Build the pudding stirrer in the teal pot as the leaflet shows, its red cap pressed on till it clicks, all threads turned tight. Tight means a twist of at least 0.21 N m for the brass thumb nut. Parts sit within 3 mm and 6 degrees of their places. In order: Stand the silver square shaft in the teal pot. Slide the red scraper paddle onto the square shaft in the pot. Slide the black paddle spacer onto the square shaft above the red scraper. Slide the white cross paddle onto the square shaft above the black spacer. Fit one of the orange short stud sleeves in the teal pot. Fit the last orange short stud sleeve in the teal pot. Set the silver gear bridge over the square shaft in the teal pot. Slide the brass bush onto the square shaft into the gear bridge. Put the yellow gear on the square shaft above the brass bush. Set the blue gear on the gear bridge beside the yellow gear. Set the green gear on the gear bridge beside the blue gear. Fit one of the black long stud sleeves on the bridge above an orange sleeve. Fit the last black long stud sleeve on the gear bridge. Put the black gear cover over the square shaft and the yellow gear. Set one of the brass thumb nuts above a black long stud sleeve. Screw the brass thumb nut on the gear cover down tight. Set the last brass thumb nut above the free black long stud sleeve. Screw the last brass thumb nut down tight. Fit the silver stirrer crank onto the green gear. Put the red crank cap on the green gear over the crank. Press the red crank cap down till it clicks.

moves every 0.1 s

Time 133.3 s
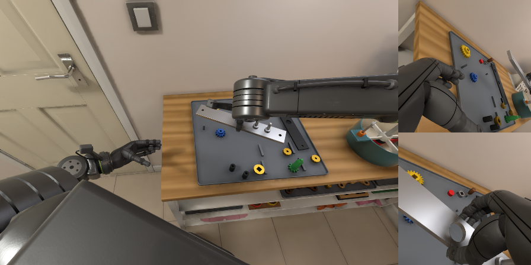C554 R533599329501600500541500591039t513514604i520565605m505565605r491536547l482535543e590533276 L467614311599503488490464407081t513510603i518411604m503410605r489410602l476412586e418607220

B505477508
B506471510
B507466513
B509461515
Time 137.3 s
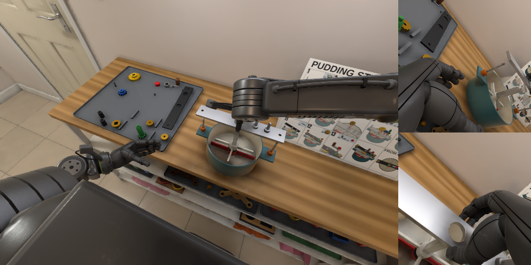C554 R532599329500600500541500591039t513514605i520565605m505565605r491536547l482535543e589533277 L467614312599503488490464407081t513510603i518411604m503410605r489410602l476412586e418607219

R504506496501499502500e502498498
R505512495501499503500e503496497
R504511495e504496497
Re501497499
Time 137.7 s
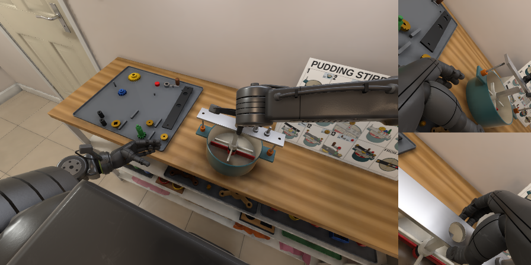C554 R533603328498600501540500592039t513514605i520565605m505565605r491536547l482535543e590533276 L467614312599503488490464407081t513510603i518411604m503410605r489410602l476412586e418607220

hold
hold
hold
R500500499e498497500
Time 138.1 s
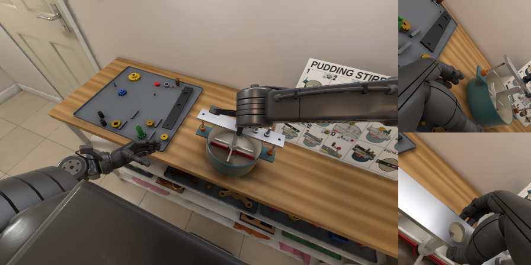C554 R533603328498600501540500592039t513514605i520565605m505565605r491536547l482535543e590532276 L467615312599503488490464407081t513510603i518411604m503410605r489410602l476412586e418607220

R500501499e496496501
R500501499500501500500e494492501
R500500499e494491501
R500500499e497493500
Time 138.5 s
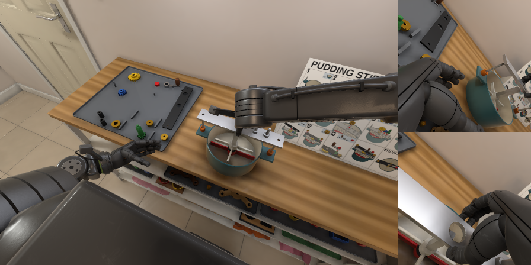C554 R533604328498600501541500591039t513514605i520565605m505565605r491536547l482535543e588530276 L467614312599503488490464407081t513510603i518411604m503410605r489410602l476412586e418607219

R500501499e499497500
R500502499e500499500
R501502499
R501502498
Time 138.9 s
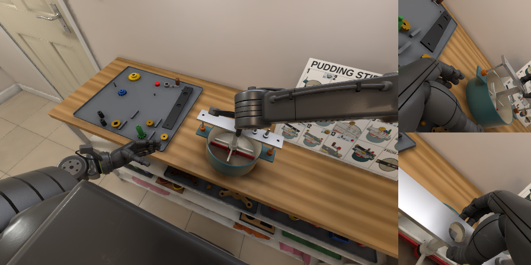C554 R533605328498600501541500591039t513514605i520565605m505565605r491536547l482535543e588530276 L467614312599503488490464407081t513510603i518411604m503410605r489410602l476412586e418607220

R500501498t500528492
R500501498
hold
hold
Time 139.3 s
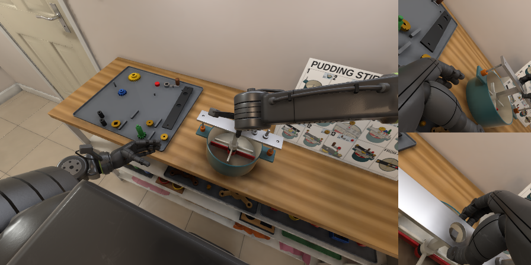C554 R533606328498600501541500591039t512514604i520565605m505565605r491536547l482535543e587530277 L467614312599503488490464407081t513510603i518411604m503410605r489410602l476412586e418607220

hold
R500504498
R500510498
R500518498
R500522499
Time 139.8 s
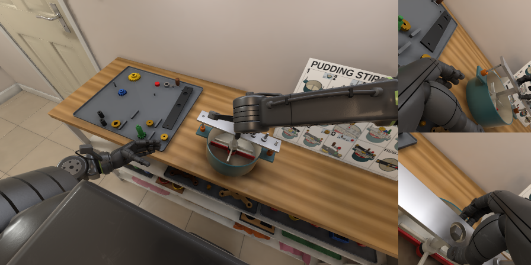C554 R533609328498600501541500591039t512514604i520565605m505565605r491536547l482535543e587532278 L467614312599503488490464407081t513510603i518411604m503410605r489410602l476412586e418607220

R500524499
R501526499e494516506
R501519499
R501510498
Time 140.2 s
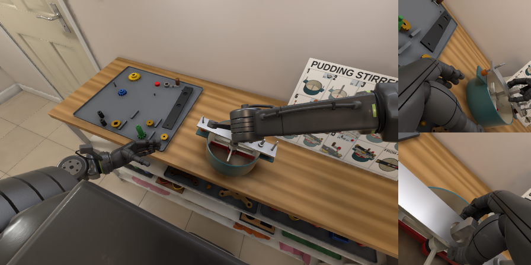C554 R533617328498600501541500591039t512514604i520565605m505565605r491536547l482535543e586537279 L467614312599503488490464407081t513510603i518411604m503410605r489410602l476412586e418607220

R500504498500500500500
hold
hold
hold
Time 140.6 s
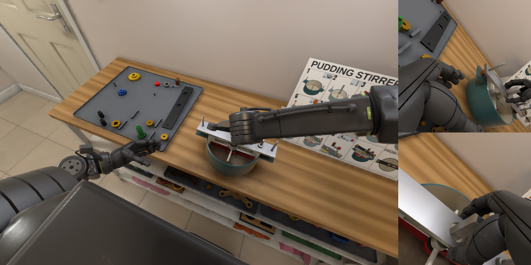C554 R533618328498600500541500591039t512514604i520565605m505565605r491536547l482535543e586538279 L467614311599503488490464407081t513510603i518411604m503410605r489410602l476412586e418607219

Rt501514497i499494499m500493498
Rt499500500i500499500m500499500
Rt500499500i500501500m500501500
Rt500499500i500502500m500502500
Rt500499500i500502500m500502500
Rt500498500i500503500m500502500
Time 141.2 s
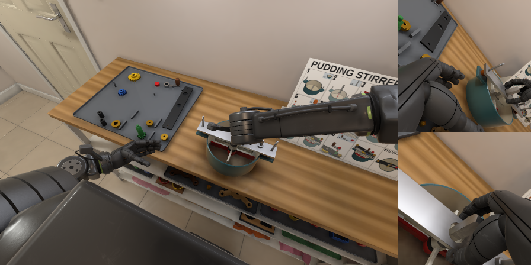C554 R533618328498600500541500591044t512511605i520567605m505568605r491536547l482535543e586538280 L467614312599503488490464407081t513510603i518411604m503410605r489410602l476412586e418607220

Rt500492500i500508500m500507500r500500502l500500501
Ri500506500r500499503l501498504
Rt501496500i500503500m501504500r500498506l500499503
hold
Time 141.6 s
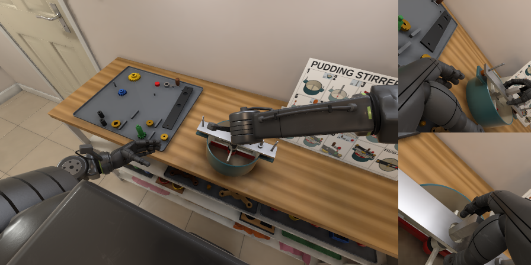C554 R533618328498600500541500591057t512504605i520574605m505574605r491534552l482534546e586538280 L467614312599503488490464407081t513510603i518411604m503410605r489410602l476412586e418607220

R501494499r500500503l500500501
R501485499r500500502l501500502
R501473499
R500464498r500500502
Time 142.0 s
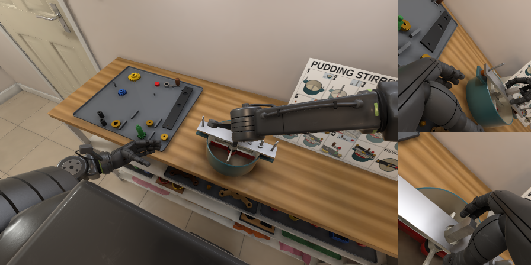C554 R533614328498600500541500591057t513505605i520574605m506574605r491534554l482534548e586536279 L467614312599503488490464407081t513510603i518411604m503410605r489410602l476412586e418607220

R500460498l500500501e503475492
R500460498l500500501e501472491
R500468499e499473492
Rl500500501
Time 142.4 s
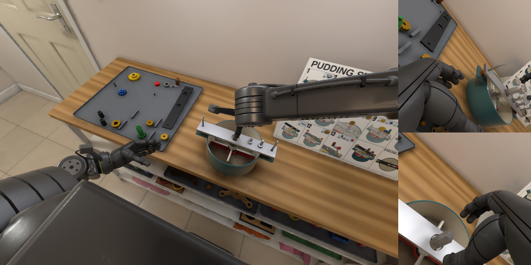C554 R533601328498600501541500591057t513505605i520574605m506574605r491534555l482534549e587527276 L467614312599503488490464407081t513510603i518411604m503410605r489410602l476412586e418607220

R501492499
R501498499
Rl501499500
hold
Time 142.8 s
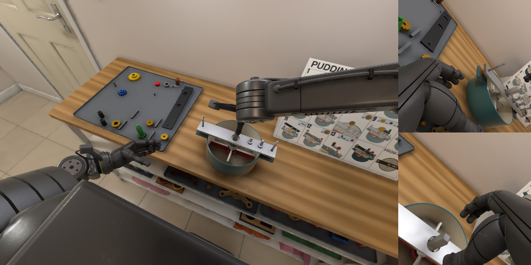C554 R533599328498600500541500591057t513505605i520574605m506574605r491534556l482533550e587525275 L467614312599503488490464407081t513510603i518411604m503410605r489410602l476412586e418607220

B501503502
B503510506
B506521513
B509533520
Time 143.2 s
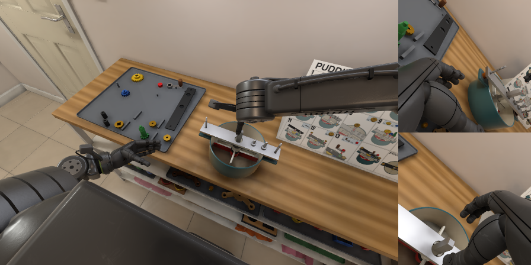C554 R532599328497600501541500591057t513505605i520574605m506574605r491534556l482533550e585525277 L466614312599504488490464407081t513510603i518411604m503410605r489410602l476412586e416607221

B512544526
B514552530
B516557533
B517560536
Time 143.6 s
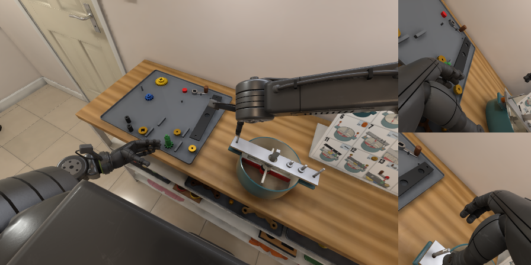C554 R533599328498600500541501591057t513505605i520574605m506574605r491534556l482533550e584525279 L467614312599503488490464407081t513510603i518411604m503410605r489410602l476412586e415607221

B516561537
B516560536
B515557534
B514552531
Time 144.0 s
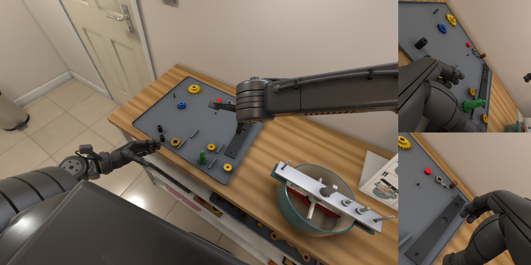C554 R533599328498600500541500591057t513505605i520574605m506574605r491534556l482533550e587525275 L467614311599503488490464407081t513510603i518411604m503410605r489410602l476412586e418607219

B512544526
B509534520
B506523514
B503511507
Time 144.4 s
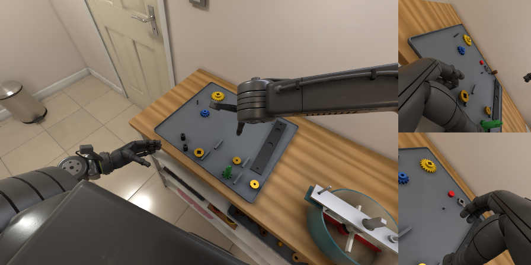C554 R534599327498600500541501591057t513505605i520574605m506574605r491534556l482533550e589525274 L468614311599503488490464407081t513510603i518411604m503410605r489410602l476412586e419607218

hold
hold
R491499498500494500500t500504500i500496500m500496500 B500500500
R477500499500487499500t500505500i500495500m500495500
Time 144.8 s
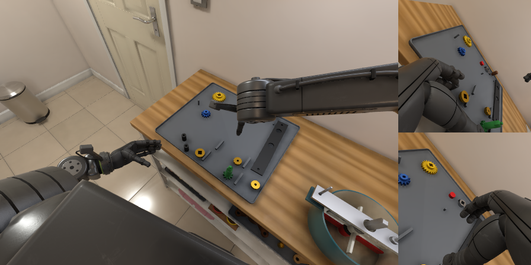C554 R532599328498600501540500592055t513505605i520573605m506573605r491534556l482533550e586525276 L467614312599503488490464407081t513510603i518411604m503410605r489410602l476412586e417607220

R464504499500482499500i500495500m500495500
R460510497500481499500t500501500i499500500m500499500
R462523496500482500500t500507500i499496500m500496500r500500499e479514514
R465535496500484500500t500501500i500498500m500498500r501500500
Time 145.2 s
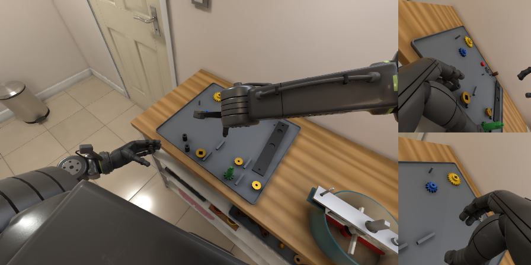C554 R520603327499600500519500598046t513510605i520569605m506568605r491534555l482533550e581527279 L467614312599503488490464407081t513510603i518411604m503410605r489410602l476412586e418607220

R468545496500486500500t500506499i500496499m500496499
R469549496500488500500t500499500i501500500m500501500l500500501e484546515
R470550496501488500500i500501500m500501500e489563512
R472548497501489500500e495571506
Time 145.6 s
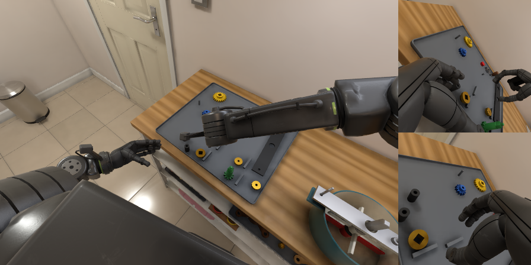C554 R509619326500600499503501600042t513512605i520566605m506567605r492534556l482533550e575541284 L467614312599503488490464407081t513510603i518411604m503410605r489410602l476412586e418607220

R480544497501492500500r499500500e496565501
R488538497e497554497
R495525498
R499512498500499501500
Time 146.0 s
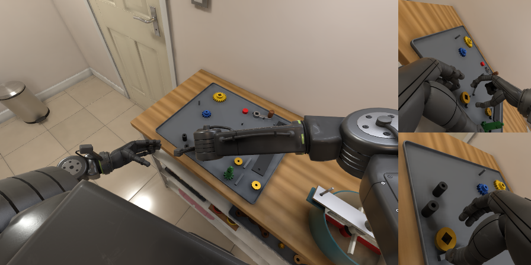C554 R503632326500600500496500600043t513512605i520567605m506567605r491534556l482533550e573561284 L467614312599503488490464407081t513510603i518411604m503410605r489410602l476412586e418607220

hold
R501500499
hold
R500500499501501500500
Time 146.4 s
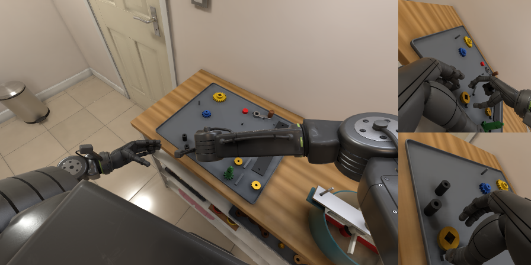C554 R503633326500600499495500600043t513511605i520567605m506567605r491534556l482533550e573562284 L467614312599503488490464407081t513510603i518411604m503410605r489410602l476412586e418607220

R500503500501504500500e496512499
R500508500501508499500e495521497
R500512500e496526495
R500515499500504500500e497524495
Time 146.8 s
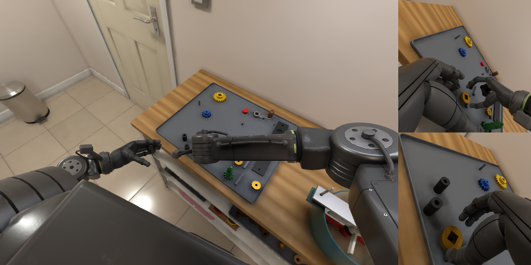C554 R503636326500600500502500600043t513511605i520567605m506567605r491534556l482533550e572567283 L467614312599503488490464407081t513510603i518411604m503410605r489410602l476412586e418607220

R500514499e499519495
R501511499e500517495
R501507499e500515495
R501504499e501513495
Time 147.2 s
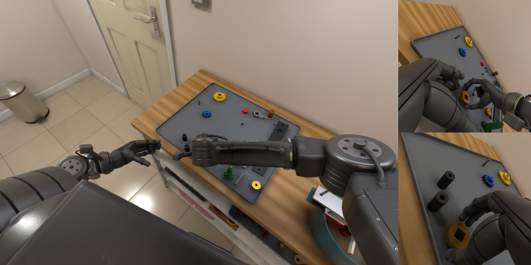C554 R503640326500600500503500600043t513511605i520567605m506567605r491534556l482533550e572574281 L467614312599503488490464407081t513510603i518411604m503410605r489410602l476412586e418607220

hold
hold
hold
Rt500503500i500497500m500497500
Rt500505500i500495500m500495500
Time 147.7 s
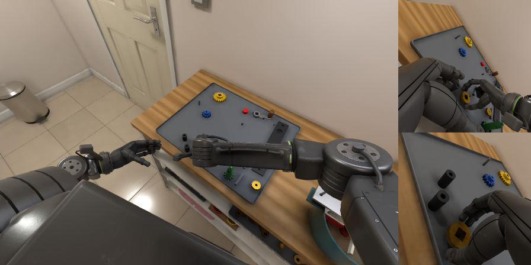C554 R503641326500600500503500600040t513513605i520565605m506566605r491534556l482533550e573576281 L467614312599503488490464407081t513510603i518411604m503410605r489410602l476412586e418607220

Rt500505500i500495500m500495500
Rt500505500i500495500m500495500
Rt500504500i500495500m500495500
Rt499500500i501500500m500495500
Rt500507498i500498499m500498499l500500499
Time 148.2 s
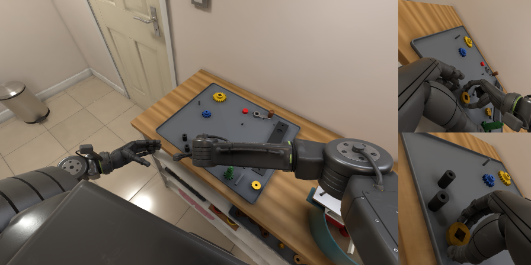C554 R503640326500600500503500600033t513515605i520561605m506560606r491534556l482533550e573576281 L467614312599503488490464407081t513510603i518411604m503410605r489410602l476412586e418607220

Rt501514497i499495499m500496498r500500498l500500498
Rt501517496i499493499m499494498l501500498
Rt501512498i499494499m499494498r500500497l501500498
R500498499t501512498i499493499l501501498
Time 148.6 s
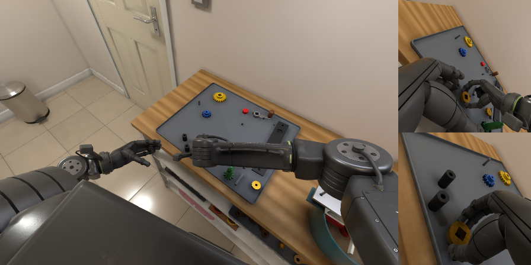C554 R503641326500600500503500600030t513518604i520561605m505560605r491534553l482533548e573576281 L467614312599503488490464407081t513510603i518411604m503410605r489410602l476412586e418607220

R501489499r500500498l501500498e502501499
R501477499t500513497r500500498l500500498e505493501
R506461499500501500500e510472506
R512450500500503500500i499493498m500493498r500500498l500500498e510448511
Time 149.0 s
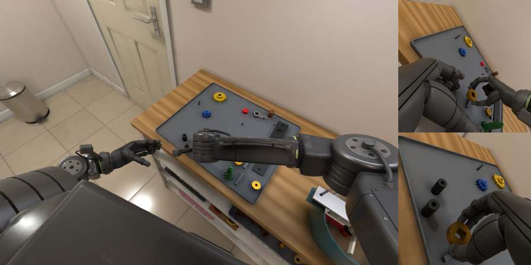C554 R504632326500600500503500600030t513518604i520561605m505560605r492534551l482533546e574573281 L467614312599503488490464407081t513510603i518411604m503410605r489410602l476412586e418607220

R520443501500505500500t501515497i499492498r500500498e513430510
R525441502500507500500t501517496i499491498m500492498r500501498l500501498e512422505 Le500500499
R529441502500509499500t501518495r500501498e512419498
R531442502500510499500e510425492
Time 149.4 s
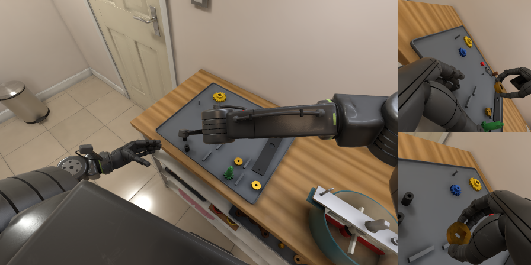C554 R512612328500600501512499599030t513518604i520560605m505560605r492534548l482534544e579548283 L467614311599503488490464407081t513510603i518411604m503410605r489410602l476412586e418607219

R536447503500513500500m500492497r500501499l500501499e511432486
R541455503499515500500e514447483
R545471504499517500500e513459483
R543485504499517500500e511473486
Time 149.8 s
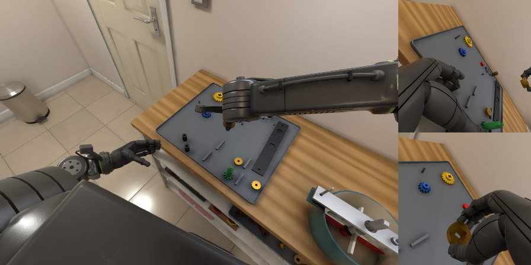C554 R527598330500600500531500595030t513518604i520561605m505560605r492535548l482535543e584526277 L467614312599503488490464407081t513510603i518411604m503410605r489410602l476412586e418607220

R530494503500512500500t501517496i499490498r500501499
R516498501
R505499499
hold
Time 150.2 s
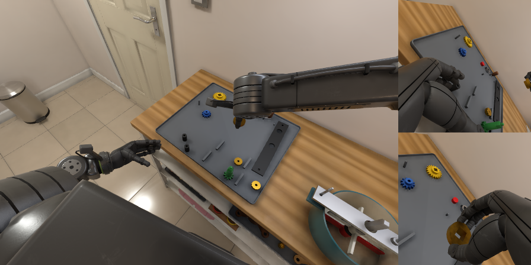C554 R531598330500600500536500593030t513518604i520560605m505560605r492536547l482535543e586524276 L467614312599503488490464407081t513510603i518411604m503410605r489410602l476412586e418607220

hold
B499498498
B497489494
B493477487
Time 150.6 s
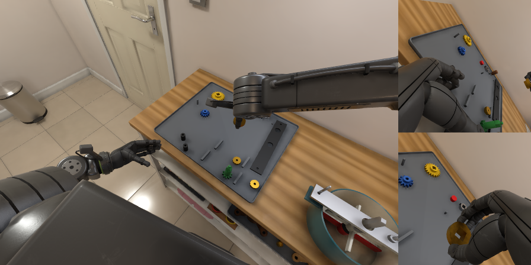C554 R532598329500600500536500593030t513518604i520560605m505560605r492536547l482535543e586524276 L467615311599503488490464407081t513510603i518411604m503410605r489410602l476412586e419607219

B489465479
B485455472
B482447468
B480441465
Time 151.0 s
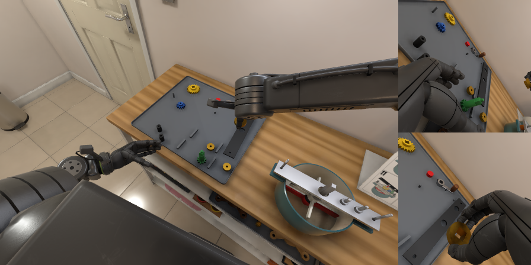C554 R532598330500600500536500593030t513518604i520560605m505560605r492536547l482535543e586524275 L467614311599503488490464407081t513510603i518411604m503410605r489410602l476412586e418607219

B478438463
B478438462
B479440463
B481444465
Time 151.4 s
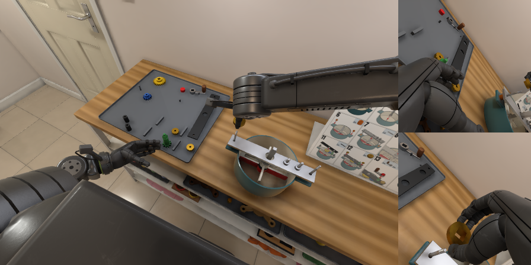C554 R531598330500600500536500593030t513518604i520560605m505560605r492536547l482535543e582524279 L466614312599503488490464407081t513510603i518411604m503410605r489410602l476412586e415607221

B483450470
B486458475
B489469481
B493481488
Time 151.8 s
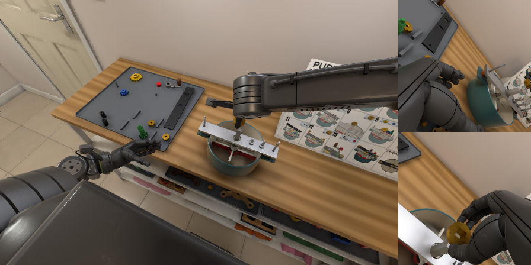C554 R531598330499600501536500593030t513518604i520560605m505560605r492536547l482535543e584525277 L466614312599504488490464407081t513510603i518411604m503410605r489410602l476412586e416607221

hold
hold
hold
hold
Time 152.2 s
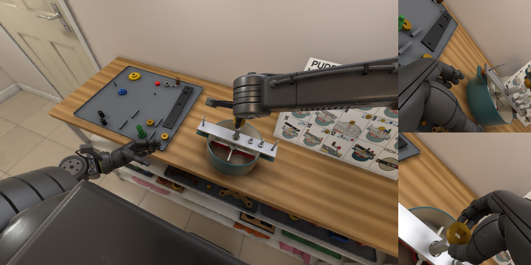C554 R531598330500600500536500593030t513518604i520560605m505560605r492536547l482535543e586524275 L467615311599503488490464407081t513510603i518411604m503410605r489410602l476412586e419607219

hold
hold
hold
hold
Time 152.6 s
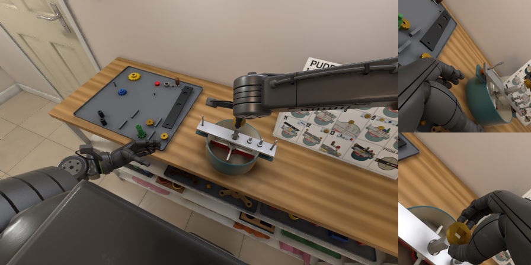C554 R531598330500600500536500593030t513518604i520560605m505560605r492536547l482535543e585524276 L467614312599503488490464407081t513510603i518411604m503410605r489410602l476412586e418607220

hold
R501503498501497501500
R502507497502494502500
R502511497502493502500
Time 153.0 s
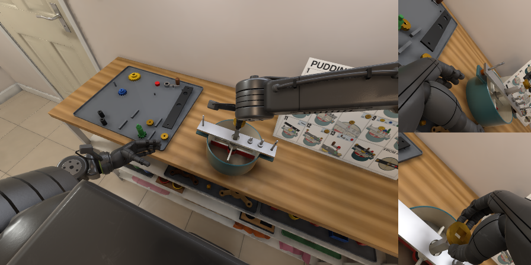C554 R532600330499600501532499595030t513518604i520560605m505560605r492536547l482535543e587525276 L467614312599503488490464407081t513510603i518411604m503410605r489410602l476412586e418607220

R501512497
R500509498
hold
Rt500517496m501492498
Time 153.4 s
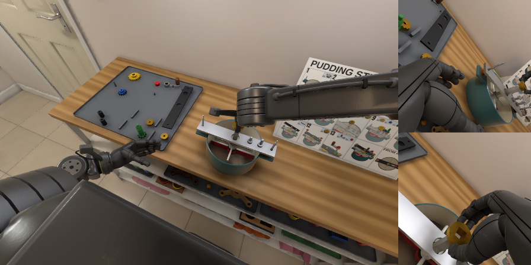C554 R531603330498600502530499595030t513518604i520560605m505560605r492536547l482535543e588528276 L467614312599503488490464407081t513510603i518411604m503410605r489410602l476412586e418607220

hold
hold
hold
hold
R502499499
